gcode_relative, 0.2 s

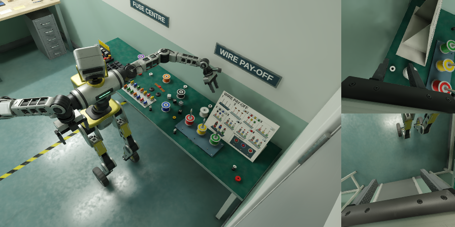R 296 -274 437, 0 0 -100, 0 100 0, 110. L 435 689 206, 57 10 -82, 18 -98 0, 48. Base. Camera 1003 -407 1315, -43 48 -77, 71 71 4

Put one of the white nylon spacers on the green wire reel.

T2 G91 G1 X-3.3 Y3.2 Z-46.5 A0.0 B-0.1 C-0.4 S47.6
